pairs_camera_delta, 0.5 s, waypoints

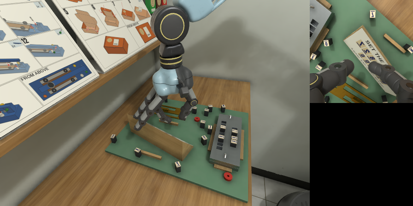R 66 43 546, 12 83 54, -98 20 -9, 24, tips 0 -25 176, 30 125 157, 0 23 178, -30 123 159. Camera 511, -8 -82 -56

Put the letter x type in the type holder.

position x=-119 y=+72 z=+12 rotation rx=+5.3 ry=+27.5 rz=+24.1 grip=-1 thumb thumb_x=+0 thumb_y=+0 thumb_z=+0 index index_x=+0 index_y=+0 index_z=+0 middle middle_x=+0 middle_y=+0 middle_z=+0 ring ring_x=+0 ring_y=+3 ring_z=-3
